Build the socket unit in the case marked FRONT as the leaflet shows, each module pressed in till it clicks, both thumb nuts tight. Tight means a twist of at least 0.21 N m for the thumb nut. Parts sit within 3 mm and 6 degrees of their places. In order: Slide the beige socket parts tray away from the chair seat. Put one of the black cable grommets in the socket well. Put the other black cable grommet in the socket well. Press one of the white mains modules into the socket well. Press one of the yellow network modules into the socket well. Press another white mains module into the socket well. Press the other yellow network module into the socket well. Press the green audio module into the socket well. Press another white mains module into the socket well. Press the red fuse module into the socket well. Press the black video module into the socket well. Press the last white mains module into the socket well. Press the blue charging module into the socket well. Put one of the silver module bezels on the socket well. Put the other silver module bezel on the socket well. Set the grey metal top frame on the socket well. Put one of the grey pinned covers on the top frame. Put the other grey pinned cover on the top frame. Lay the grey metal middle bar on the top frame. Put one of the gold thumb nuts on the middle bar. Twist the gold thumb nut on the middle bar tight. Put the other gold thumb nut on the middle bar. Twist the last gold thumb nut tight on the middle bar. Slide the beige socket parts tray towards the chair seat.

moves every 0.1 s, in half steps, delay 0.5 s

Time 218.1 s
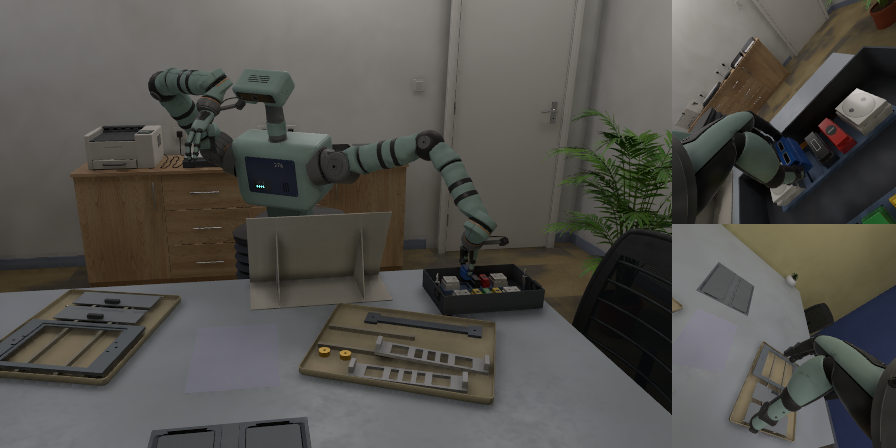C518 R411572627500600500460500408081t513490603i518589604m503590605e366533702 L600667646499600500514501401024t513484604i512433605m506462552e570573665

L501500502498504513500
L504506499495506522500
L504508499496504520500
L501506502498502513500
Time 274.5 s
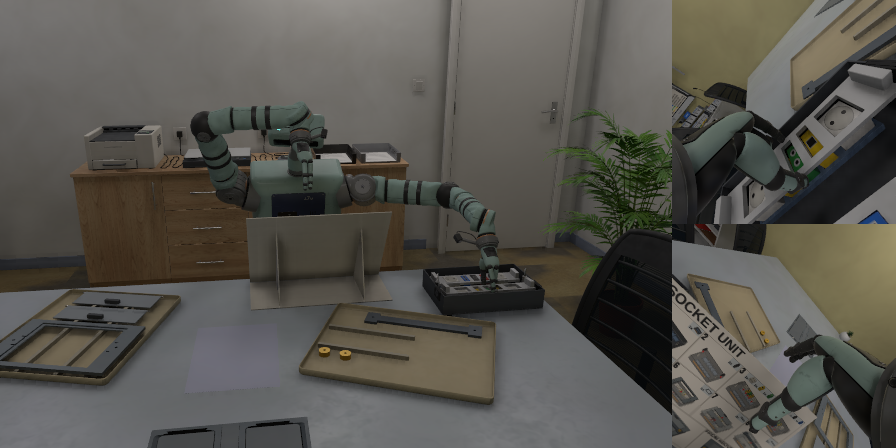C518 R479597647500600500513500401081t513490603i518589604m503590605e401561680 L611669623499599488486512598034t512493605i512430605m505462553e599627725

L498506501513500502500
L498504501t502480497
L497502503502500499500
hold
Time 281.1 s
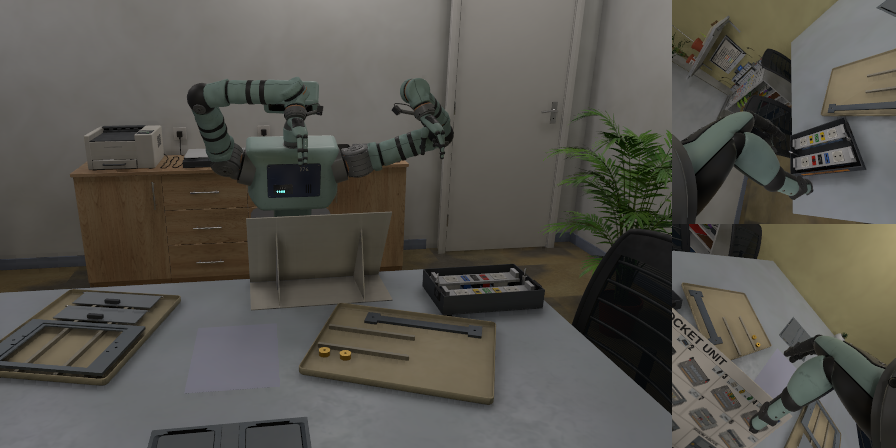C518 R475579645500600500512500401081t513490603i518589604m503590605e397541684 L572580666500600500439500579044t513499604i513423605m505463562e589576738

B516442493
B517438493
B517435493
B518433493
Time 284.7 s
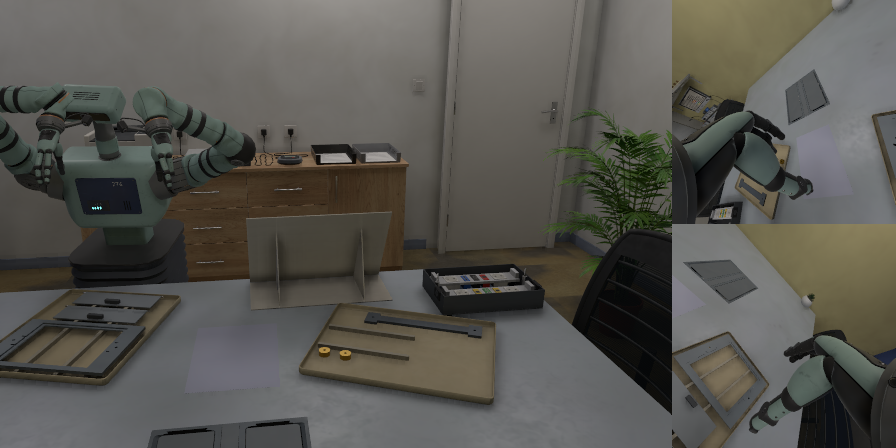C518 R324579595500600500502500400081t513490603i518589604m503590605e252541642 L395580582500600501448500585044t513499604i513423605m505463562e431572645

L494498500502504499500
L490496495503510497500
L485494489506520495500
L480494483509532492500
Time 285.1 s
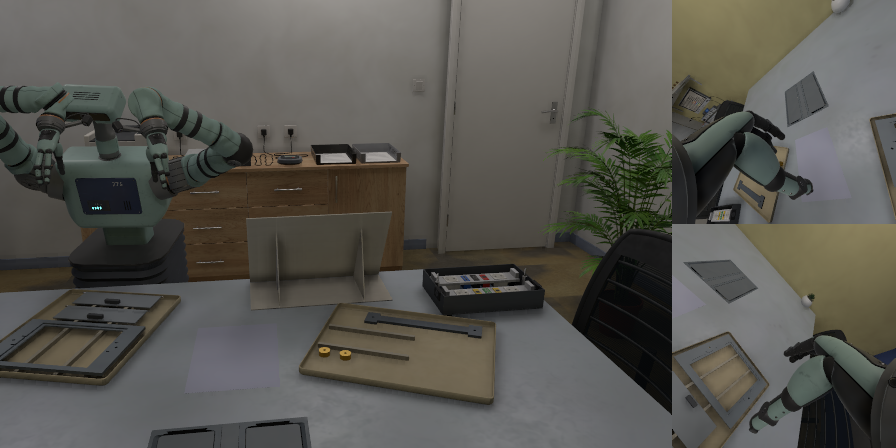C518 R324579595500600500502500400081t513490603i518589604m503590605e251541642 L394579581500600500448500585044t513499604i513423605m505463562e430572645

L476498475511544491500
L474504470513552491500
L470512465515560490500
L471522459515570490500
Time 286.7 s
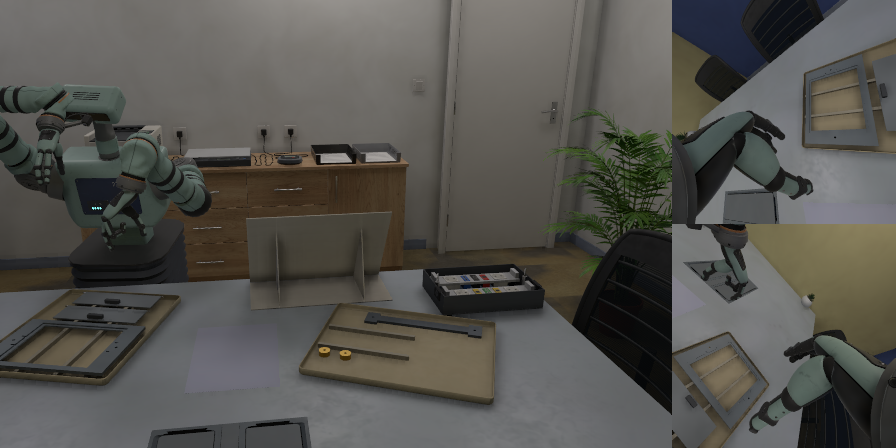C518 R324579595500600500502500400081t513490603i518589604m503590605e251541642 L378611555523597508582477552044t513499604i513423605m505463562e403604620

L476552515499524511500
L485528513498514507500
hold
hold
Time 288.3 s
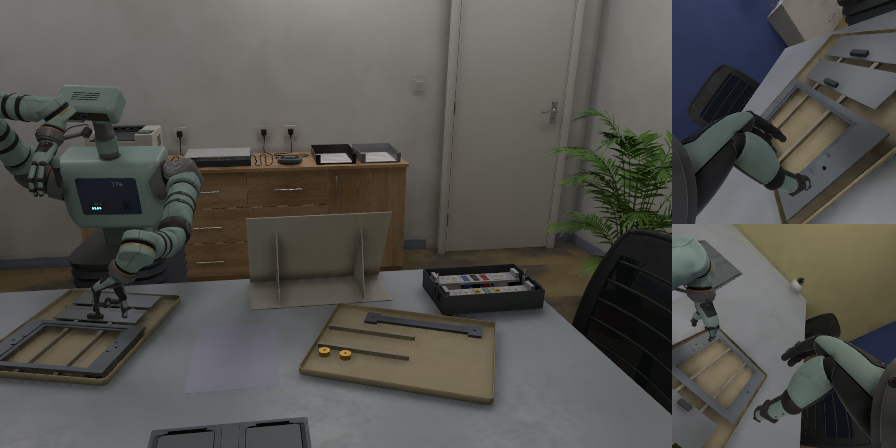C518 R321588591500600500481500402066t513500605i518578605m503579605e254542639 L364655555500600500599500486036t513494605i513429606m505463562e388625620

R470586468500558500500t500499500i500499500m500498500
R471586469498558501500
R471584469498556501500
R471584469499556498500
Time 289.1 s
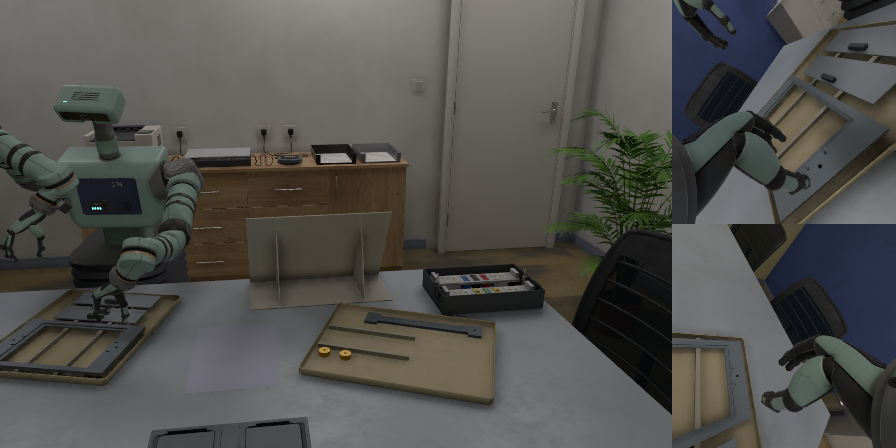C518 R308627576500600500412500453047t513511605i518570605m503571605e268560624 L364658555500600500599500486036t513494605i513427606m505463563e388626620

R487552490499518498500
R493528498
R497506503498502501500
hold
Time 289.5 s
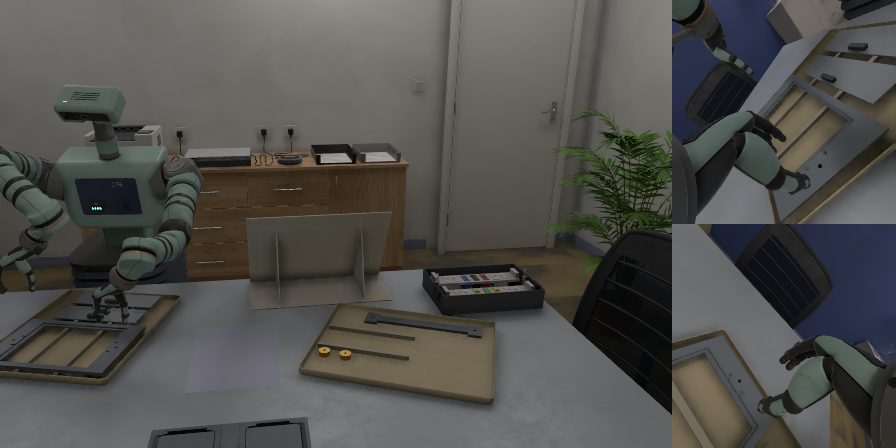C518 R302646568500600501400500495054t513506605i518572605m503572605e275577618 L364658555500600500599500486036t513494605i513427606m505463563e388626620

hold
L500496506
R497498503
R495498504 L499494508
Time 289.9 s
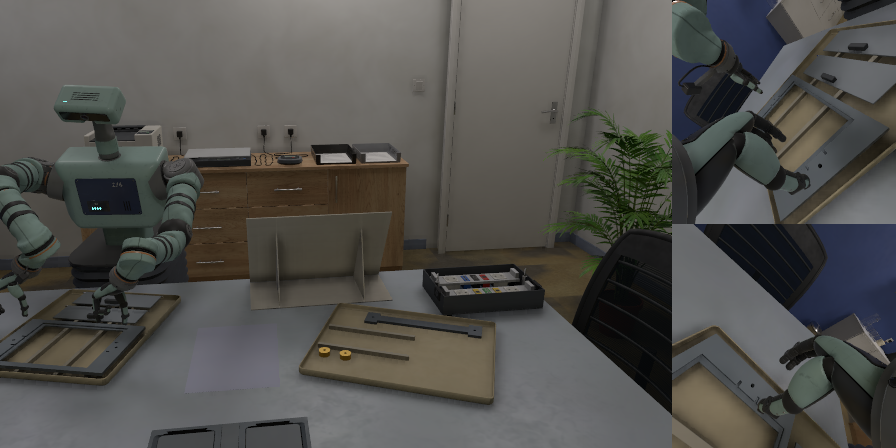C518 R299658565500600501401500514054t513506605i518572605m503573605e278588615 L364658555500600500599500486036t513494605i513427606m505463563e388626620

hold
R495496504
R497496503
hold
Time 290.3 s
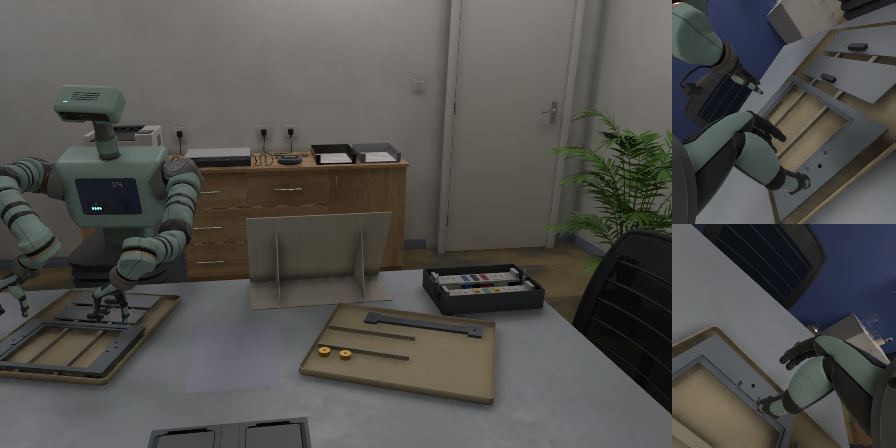C518 R299658565499600500401499514054t513506605i518572605m503573605e278588616 L364658555500600500599500486036t513494605i513427606m505463563e388626620

hold
R495522504 L498522507
R493548504 L497548508
R494558502 L498558507
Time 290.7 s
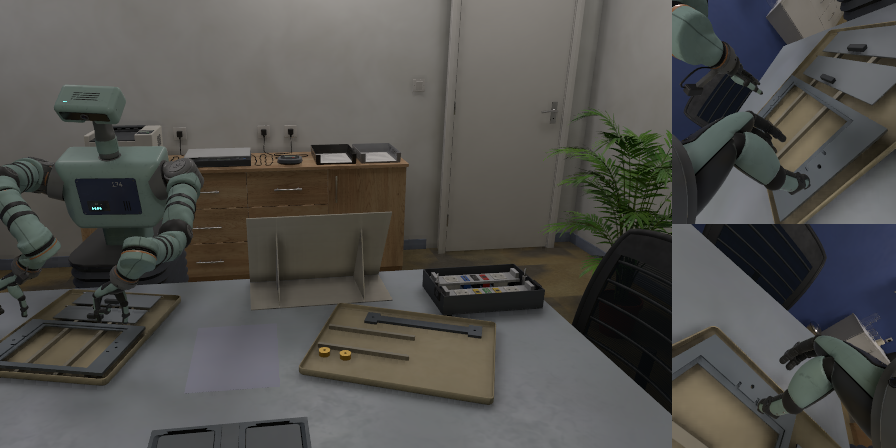C518 R299658565499600500401499514054t513506605i518572605m503573605e278588615 L364658555500600500599500486036t513494605i513427606m505463563e388627621

R495556504 L498554507
R495544504 L498542507
R497532505 L498530507
R498524504 L498524507
R497520503 L498520507
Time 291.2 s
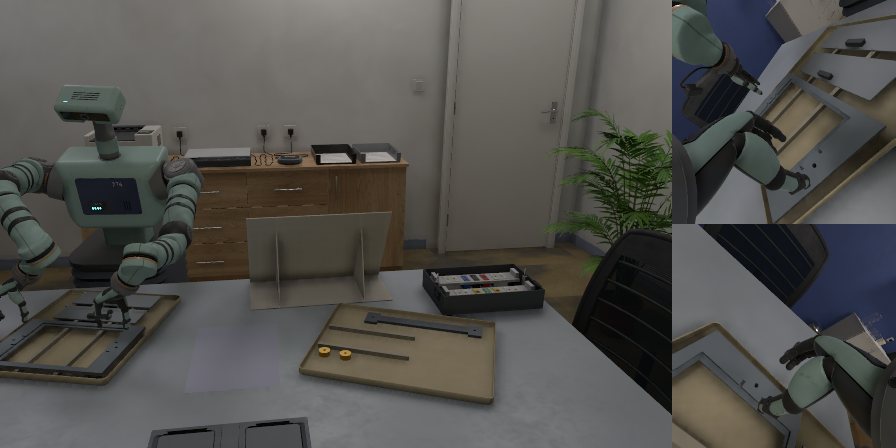C518 R298664565499600500401499514054t513506605i518572605m503573605e278592615 L364664556500600500599500486036t513494605i513427606m505463563e388629621

R497510503 L500508506
R498502504
hold
hold
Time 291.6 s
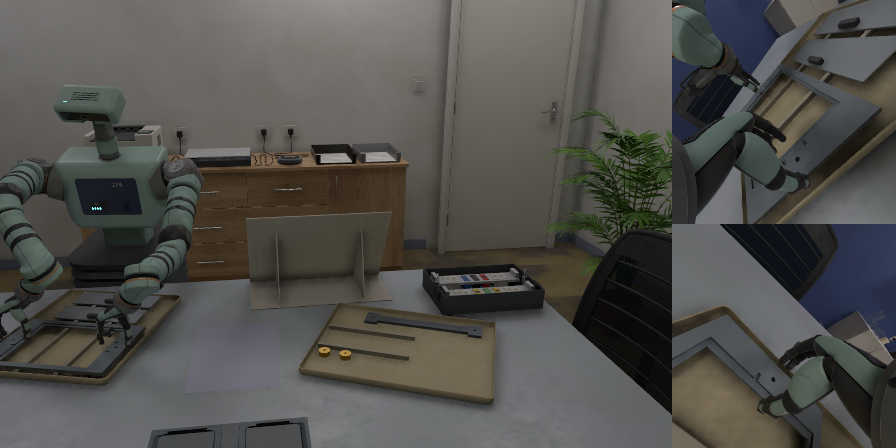C518 R298674565499600500401499514054t513506605i518572605m503573605e279600615 L364675556500600500599500486036t513494605i513427606m505463563e387631622

hold
hold
hold
Lt499501500
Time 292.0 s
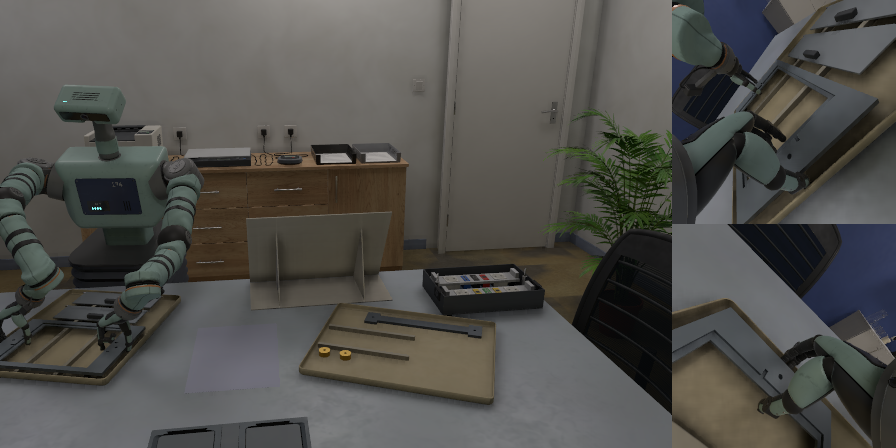C518 R298678565499600500401499514054t513506605i518573605m503573605e280602615 L364678556500600500599500486036t513493605i513427606m505463563e387632622

R498496504 Lt499502500
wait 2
R498498501t500502500i500498500m500497500 L498496507t500499500i500502500
R498500501t500504500i500495500m500495500 Lt500496500i500504500
L500498506t500497500
Rt500504500i500501500m500501500 Lt500496500i500504500
Rt500504500m500501500 Lt500502500i500504500
Li500505500
Rt500504500 Li500501500
Rt500504500 L498494507t500491499i500508499m500500499
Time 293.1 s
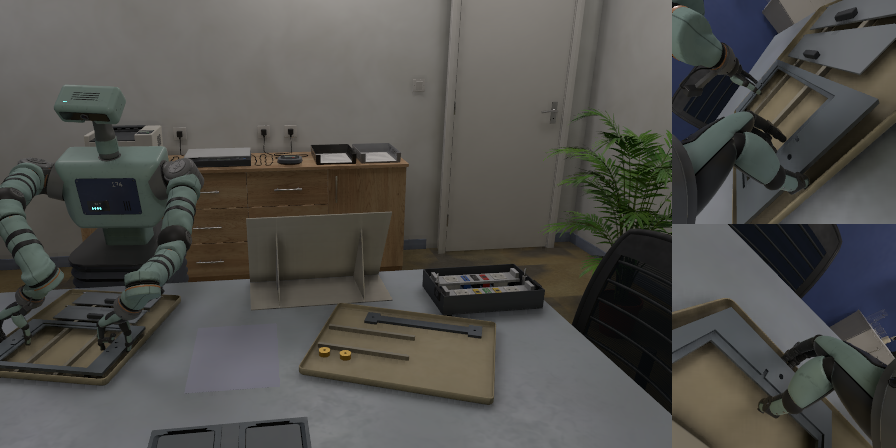C518 R298678565499600500401499514052t513507605i518572605m503571605e280603615 L364678556500600500599500486035t513493605i513429606m505463563e387632622

Rt500499500 Lt501481498i502517497m500500497
Rt500508499i500494500m500497500 Lt502474495i503524494
R497492503t501517497i500488499m500493499 L500490506t502476496m500500497
R497486505t502524494i499483498m500490498 L498484507t502474495i503526493m500500497
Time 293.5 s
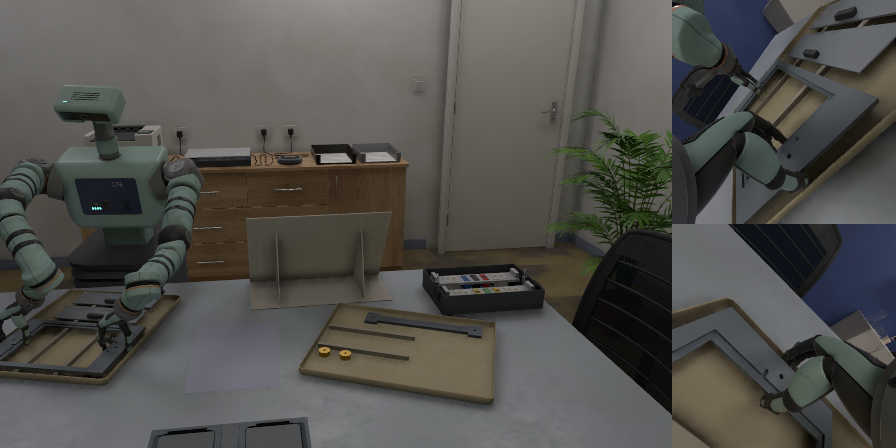C518 R298678565499600500401499514048t513512605i518573605m503572605e280603615 L364678556500600500599500486033t513493605i513433606m505463563e387631622

R497478505i499485498 L498476507i502526493
R498470504t502525494i499484498m500489498 L498470507m500500497
R498464504 L499460508
R498460504 L499458508
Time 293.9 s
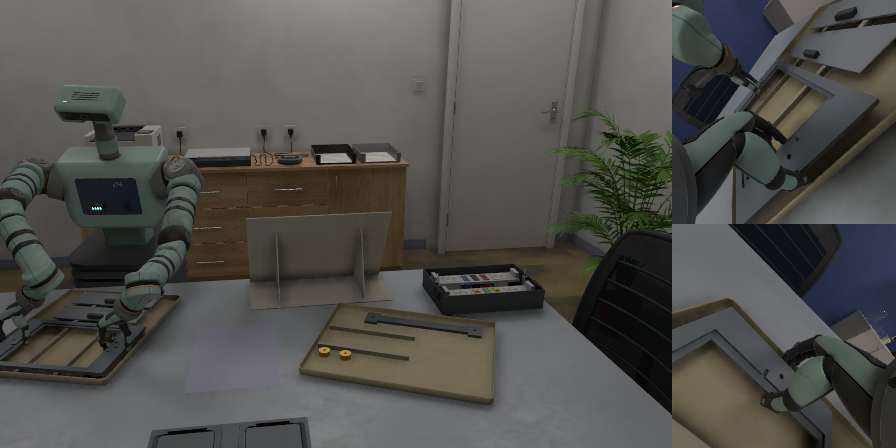C518 R298678565499600500401499514046t513513605i518571605m503572605e280603615 L364678556500600500599500486029t513490604i513435605m505463560e387632622

R498472504i500484498e497498500 L498472507m500500498
hold
hold
Lm500499498
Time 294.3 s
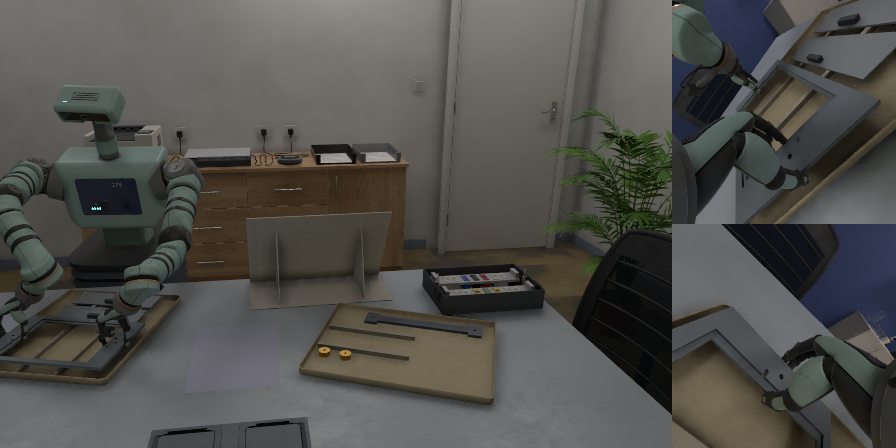C518 R298674565499600500401499514044t513514605i517570605m503570605e279600615 L364674556500600500599500486029t513490605i513435605m505463557e387632622

R498490504 L500490506
R497468505 L498468507
R495444504 L498442507
R492422506 L494418508
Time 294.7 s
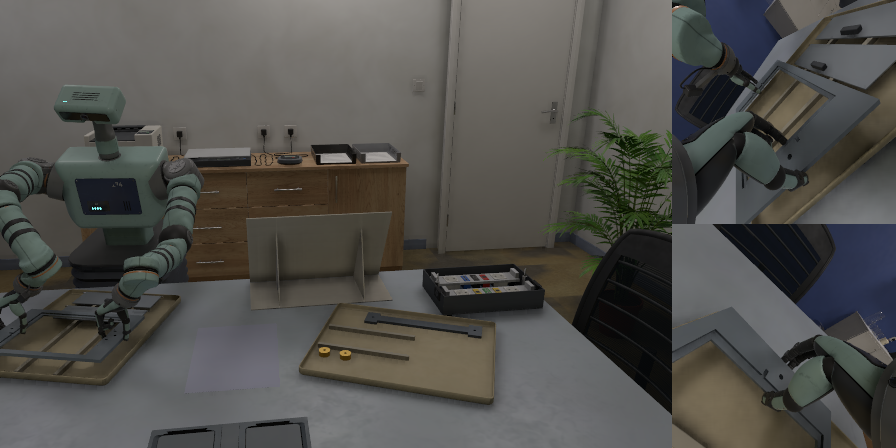C518 R298670565499600500401499514043t513514605i518570605m503570605e278597614 L364670556500600500599500486029t513491605i513435605m505463555e388631622

R487406506 L488404510
R474402506500498500500 L476400515500498500500
R463404506502496499500 L466404519503496500500
R456406506503496500500 L459406519503496500500
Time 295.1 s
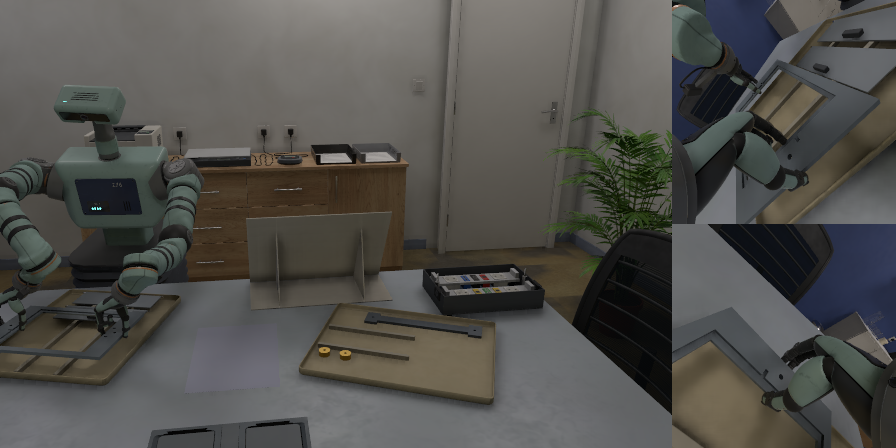C518 R298666565499600500401499514043t513514605i518570605m503570605e277595614 L364666556500600500599500486029t513491605i513435605m505462553e388631622

R454406508501496502500 L456406519501496502500
R454406508501496502500 L456406519501496502500
R454406508 L457406518500496500500
R454408508500496500500 L457408518500496500500
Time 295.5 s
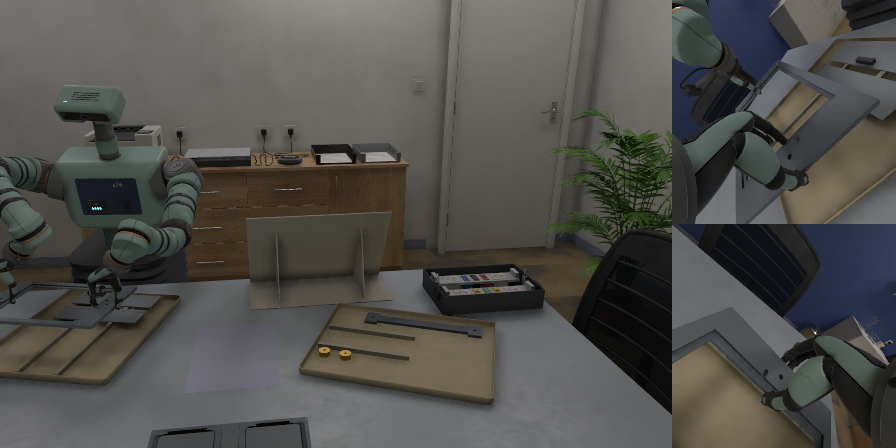C518 R294647565500600500401500513043t513514605i518570605m503570605e273581616 L360647557500600500599500487029t513491605i513435605m505462553e388626620

R454408508500496500500 L456408519501496502500
R454408508501496502500 L456408519501496502500
R457410508501496502500 L457410518
R464422507 L463422516501496502500
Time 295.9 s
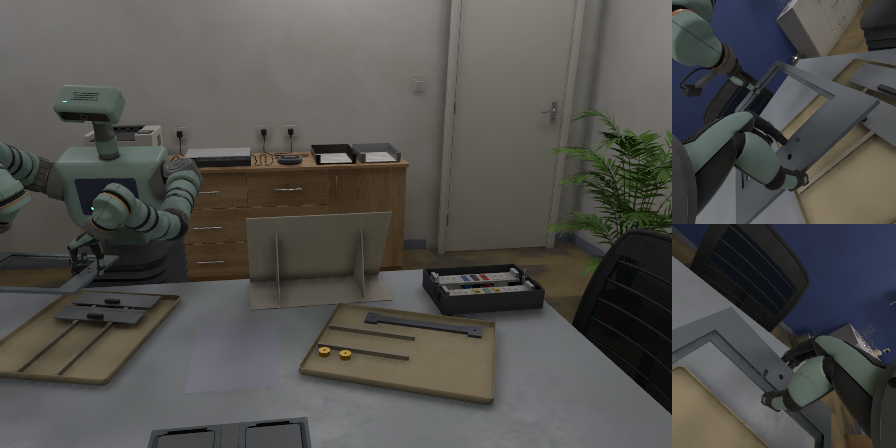C518 R284627566500600501400500510043t513514605i518570605m503570605e265566621 L351627560500600501599500490029t513491605i513435605m505462553e388618618

R472440508501498502500 L475440514
R485466505 L487464509
R497486503
hold
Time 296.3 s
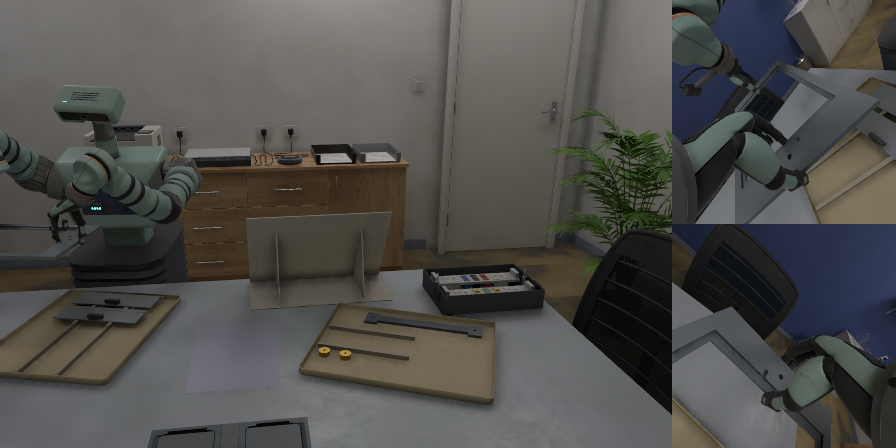C518 R275608567500600501400500507043t513514605i518569605m503570605e259555628 L341608563500600501600500493029t513491605i513435605m505462553e384605616

hold
L501494507
hold
hold
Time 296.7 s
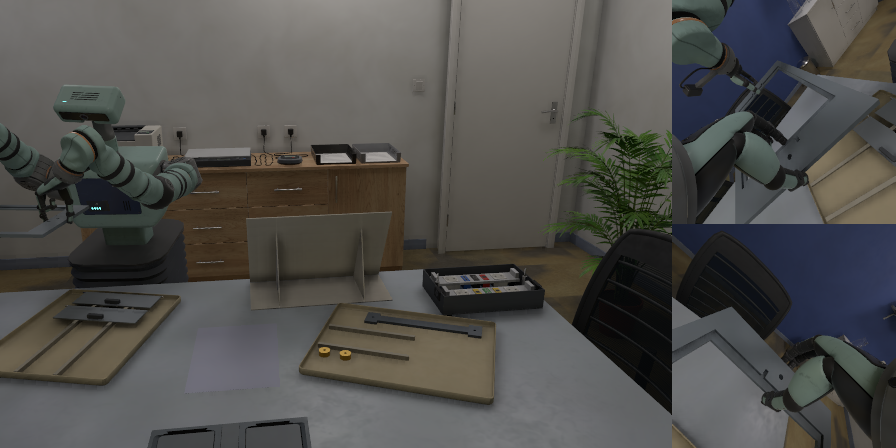C518 R269598568500600502400500505043t513514605i518570605m503570605e258549632 L336598565500600502600500495029t513491605i513435605m505462553e380595616

R502496506
hold
hold
hold
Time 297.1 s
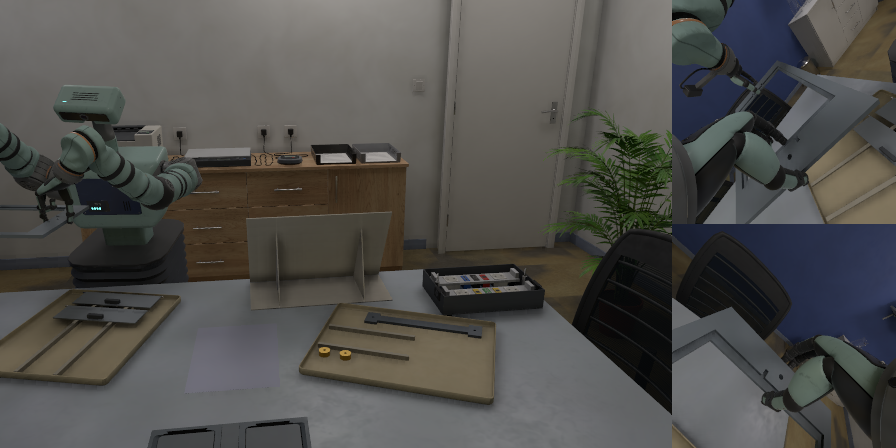C518 R270598568499600502400499505043t513514605i518570605m503570605e258549632 L336598565500600502600500494030t513491605i513435605m505462553e380595616

hold
B500503500
B499508501
R504494505 B498512501
L508494506498500501500 B498516502
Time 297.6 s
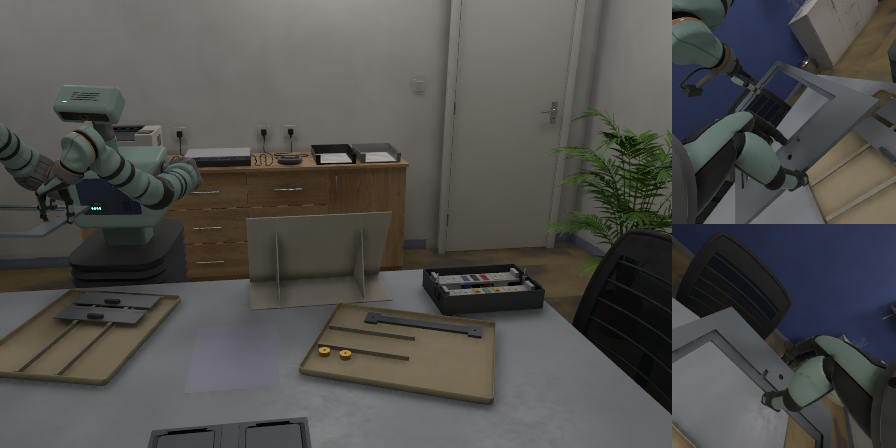C518 R270598568499600502400499505043t513514605i518570605m503570605e258549633 L336598565500600502600500494030t513491605i513436605m505462553e380595616

B497521502
B497525503
B496529503
B496533503
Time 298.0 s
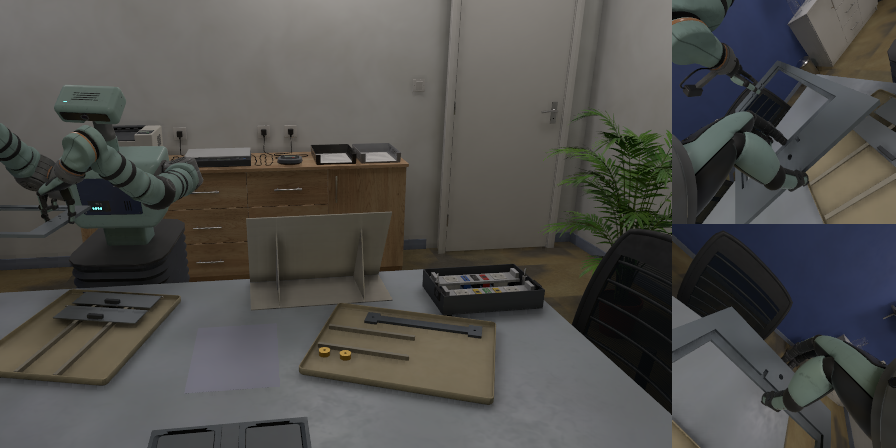C518 R271598568500600502400500505043t513514605i518570605m503570605e259549633 L338598565500600502600500495030t513491605i513436605m505462553e382595616

B495536504
B495540504
B494544505
B494547505
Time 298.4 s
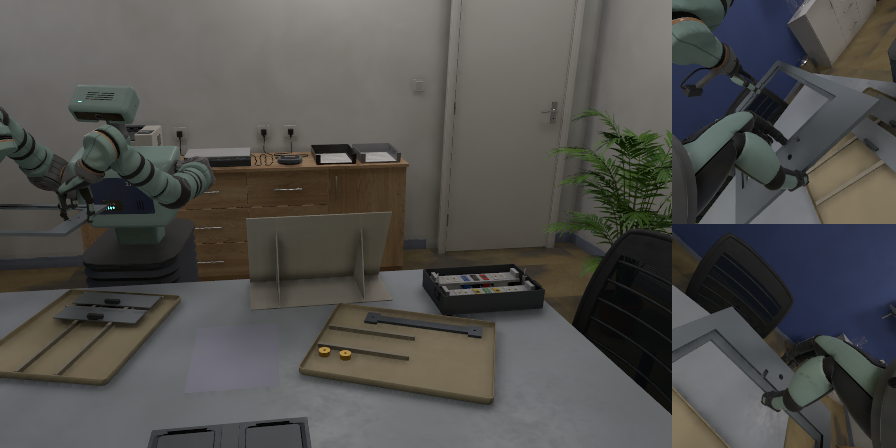C518 R283598570499600502400499504043t513514605i518570605m503570605e269549634 L349598567500600501600500495030t513491605i513436605m505462553e392595618

B493550505
B493553506
B493556506
B492558506
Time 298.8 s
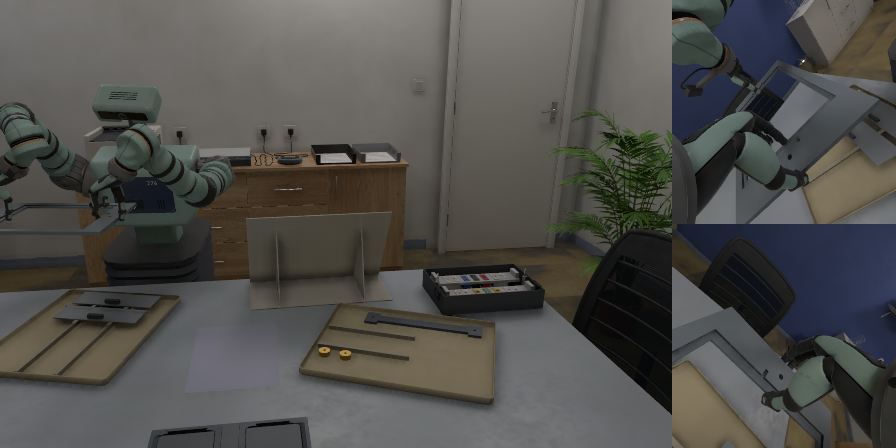C518 R301598572500600502400499503043t513514605i518570605m503570605e285549636 L367598570500600501600500496030t513491605i513436605m505462553e408595621

B492561506
B492564507
B491566507
B490567507
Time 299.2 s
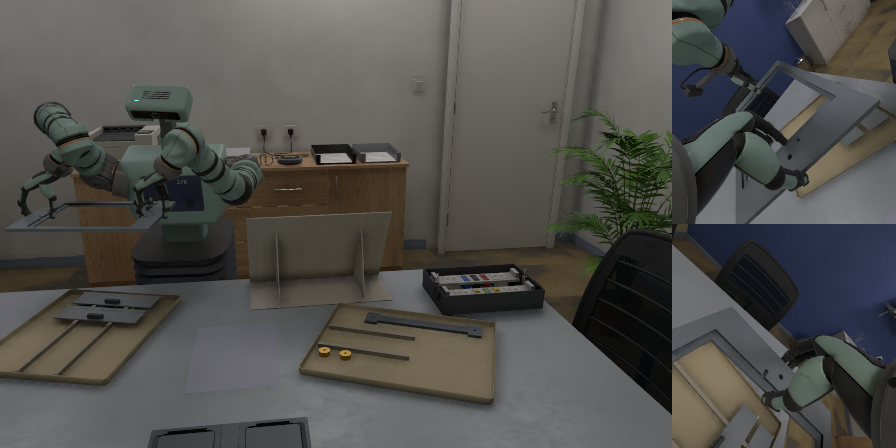C518 R326598575499600502400499501043t513514605i518570605m503570605e308549639 L393598574500600501600500498030t513491605i513436605m505462553e432595626

B490569507
Rt501525493m501490498 B491571507
B491572508
B490572508
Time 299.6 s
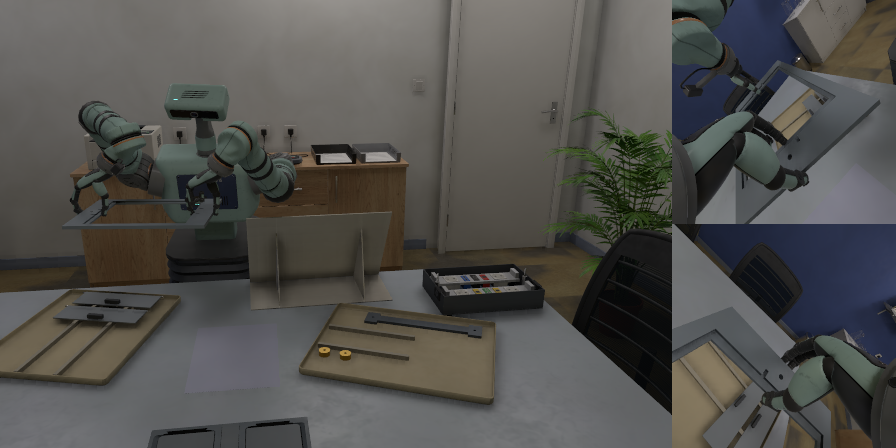C518 R356598580499600502400499500043t513514605i518570605m503570605e337549643 L423598580500600501600500500030t513491605i513436605m505462553e460595633

B490573508
B490574508
B490574508
B490574507
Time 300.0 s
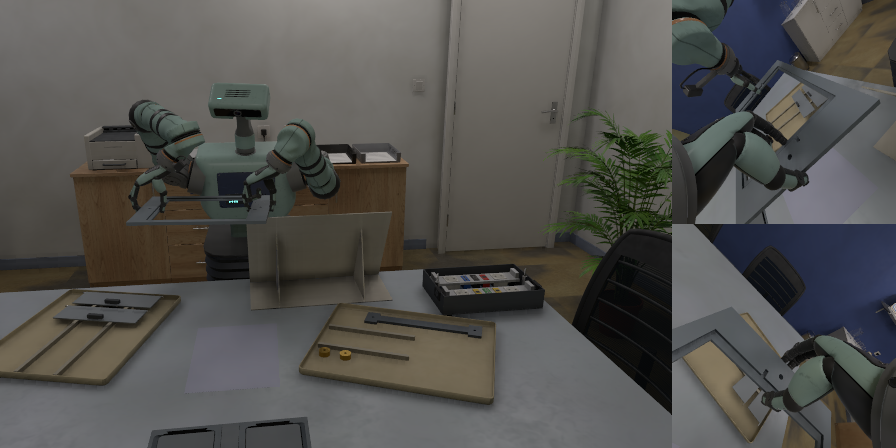C518 R390598586499600502400499497043t513514605i518570605m504570605e369549648 L456598588500600501600500502030t513491605i513435605m505462553e492595641

B490574507
B490574508
B490572508
B490572508
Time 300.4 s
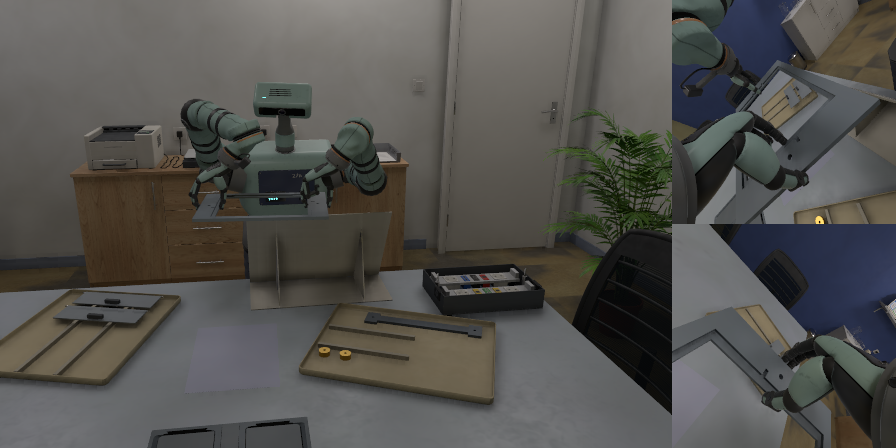C518 R425598593499600502400499495043t513514604i518570605m504570605e402549655 L492598596500600501600500505030t513491605i513435605m505462553e526595651

B490570507
B491568507
B491567507
B491566507
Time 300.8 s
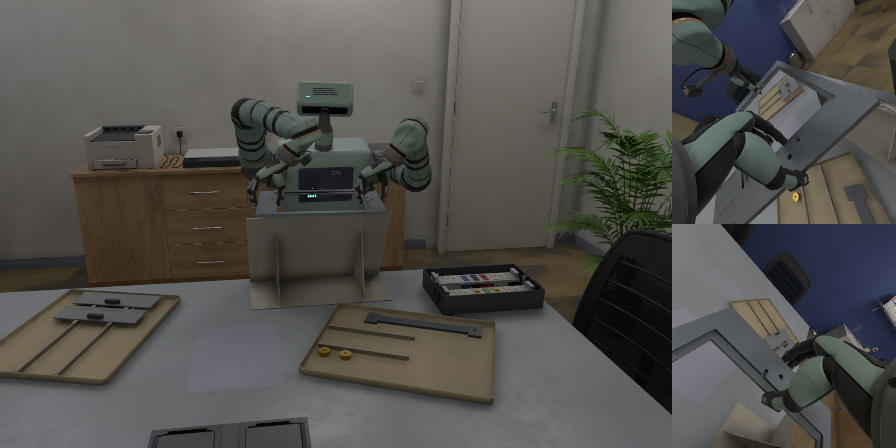C518 R461598601499600502400499493043t513514604i518570605m504570605e436549662 L527598606499600501600500507030t513491605i513435605m505462553e560595661

B492563507
B492561506
B492559506
B493555506
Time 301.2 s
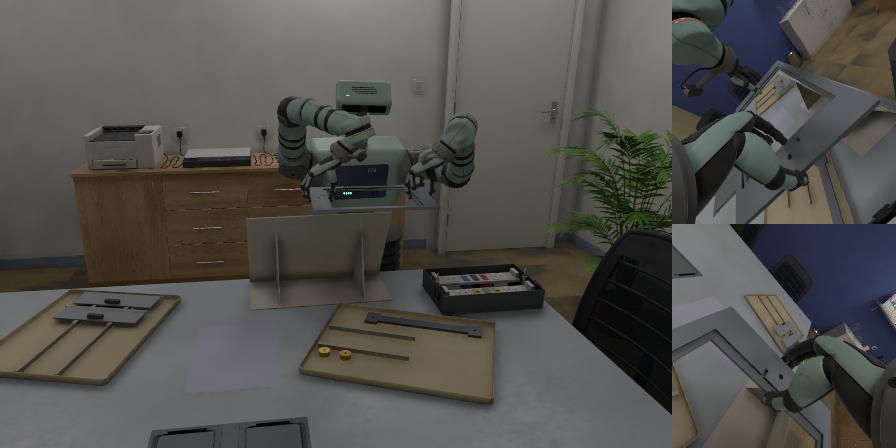C518 R494598609499600501400499490043t513514604i518570605m504570605e468549670 L560598616499600501600500509030t513491605i513435605m505462553e592595672

B493552505
L495496504 B493550505
B494546505
B494543505
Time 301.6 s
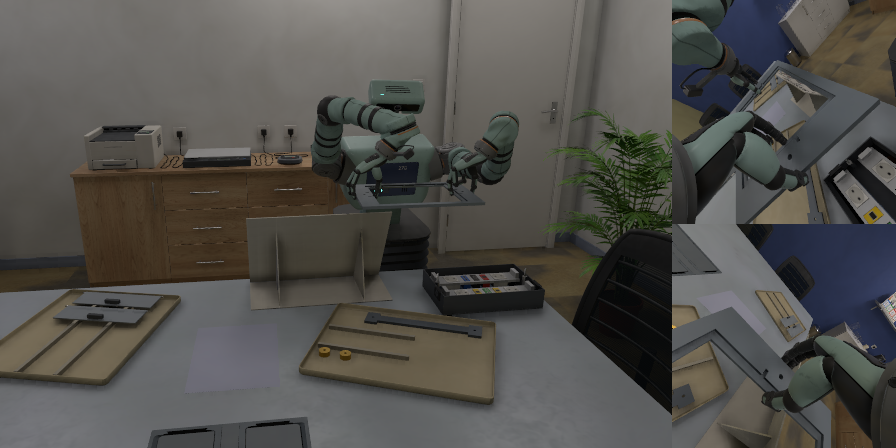C518 R524598617499600502401499488043t513514604i518570605m504570605e497549678 L590598625499600501599501511030t513491605i513435605m505462553e621595682

B495539504
B496535503
B496532503
B496528503
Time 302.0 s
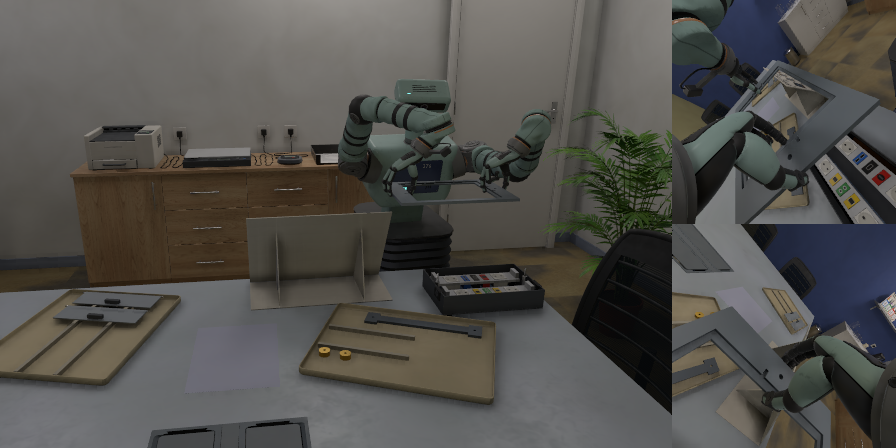C518 R548598624499600502401499487043t513514604i518570605m504570605e521549685 L614598633499600501599500513030t513491605i513436605m505462553e645595691

B497524503
B497520502
B498515502
B499511501
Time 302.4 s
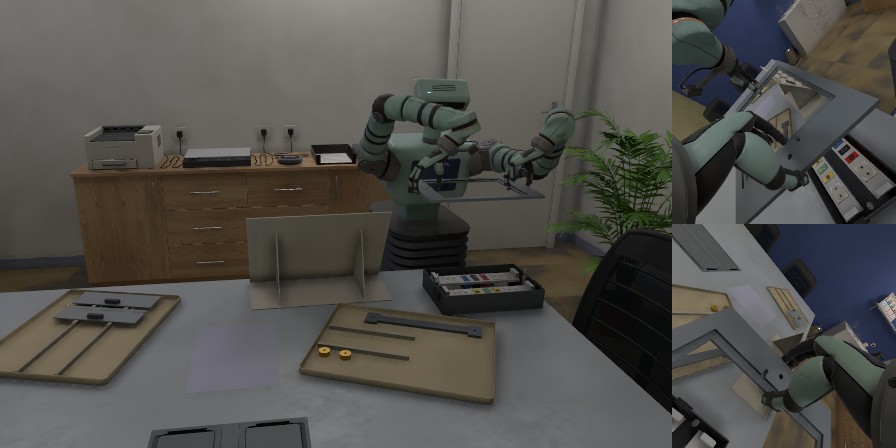C518 R566598630499600501401499486043t513514604i518570605m504570605e539549690 L632598639499600501599501514030t513491605i513435605m505462553e663595698

B499507501
hold
hold
hold
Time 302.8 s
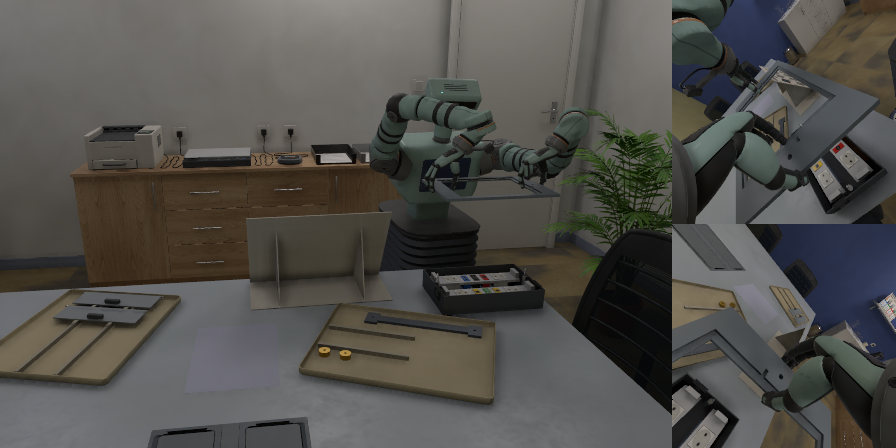C518 R576598633499600501401499485043t513514604i518570605m504570605e550549693 L642598643499600501599501515030t513491605i513435605m505462553e674595702

hold
hold
hold
R500520503 L500520503
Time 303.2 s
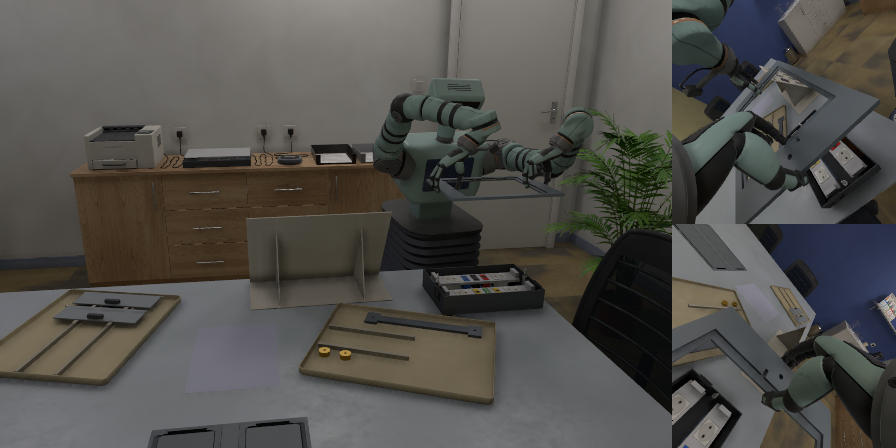C518 R579598634499600501401499485043t513514604i518570605m504570605e554549694 L645598644499600501599501515030t513491605i513436605m505462553e677595704

R497548500 L497548500
R495570497 L495572497
R493586495 L496584495
R496592495 L496590495
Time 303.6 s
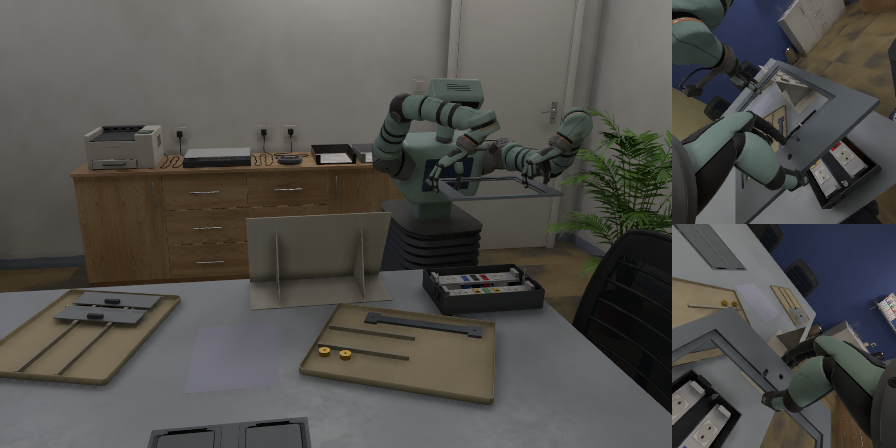C518 R579598634499600502401499485043t513514604i518570605m504570605e554549694 L644598644499600501599500515030t513491605i513435605m505462553e677595704

R495590497 L496592495500502500500
R495590497499502498500 L495592497t501473494e480562507
R495590497 L495590497
R495592497t502525494m499490498 L496590495
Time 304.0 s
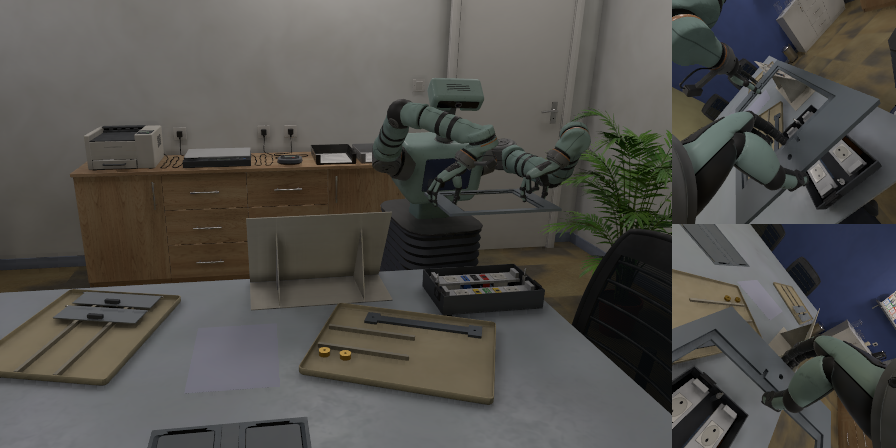C518 R578611633499600502401499485043t513514604i518570605m504570605e551553691 L644611643499600501599500515030t513491605i513435605m505462553e678604704

R497588497 L496588495
R497572500 L497574500
R498554501 L497554503
R500538503 L498536504
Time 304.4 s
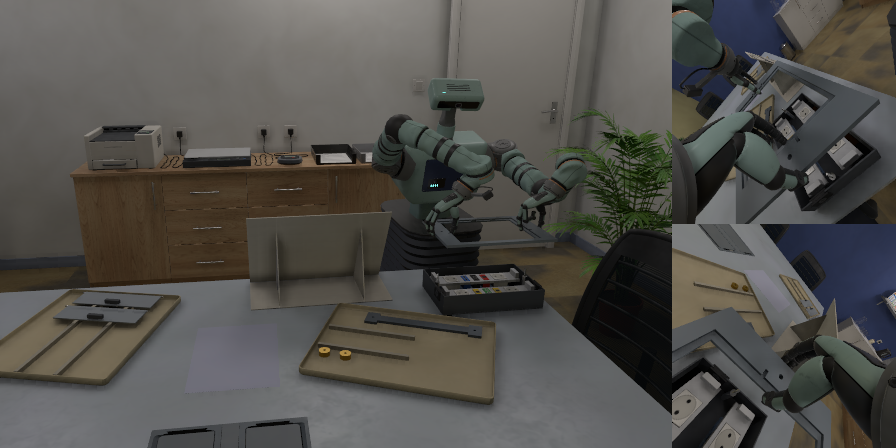C518 R577632631499600501401499486043t513514604i518570605m504570605e549563684 L643633641499600502599501514030t513491605i513436605m505462553e676619705

R500524503 L500524506
R500510503 L500510506
hold
L500494503
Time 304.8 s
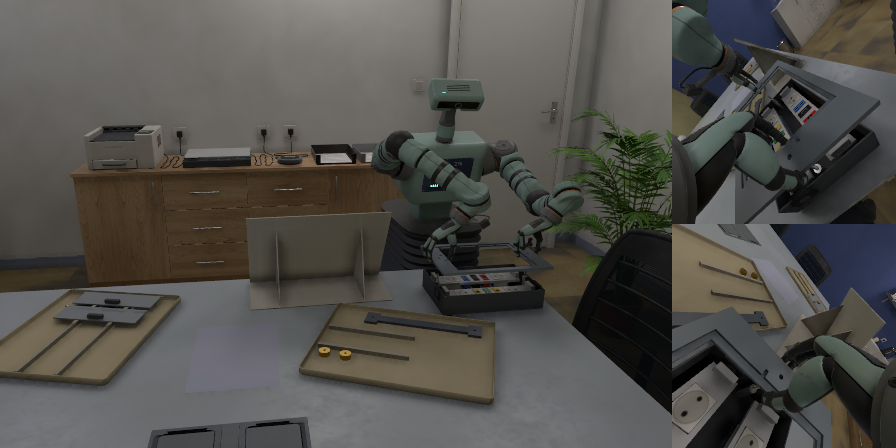C518 R576651630499600502401499486043t513514604i518570605m503570605e549575679 L642652639499600502599500514030t513491605i513435605m505462553e673630708

hold
hold
hold
hold
